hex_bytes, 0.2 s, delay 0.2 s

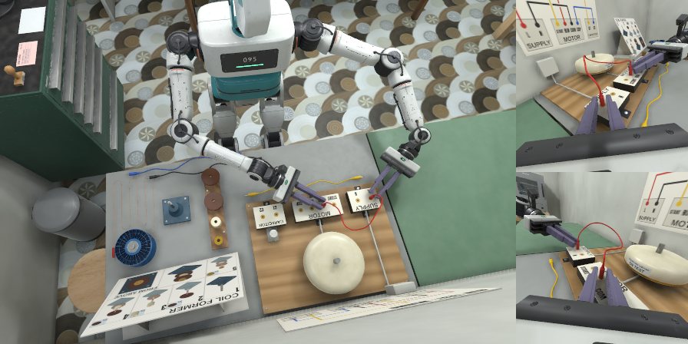R 237 1071 304, 88 26 -39, -41 0 -91, 20. L 442 1069 343, -60 34 -72, -77 0 64, 20. Base. Camera 1135, 1 93 37, 100 -1 0

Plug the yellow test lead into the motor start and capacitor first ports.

7E882970E86066C77FD7C81D87A7787AD6C688BC7D800800800
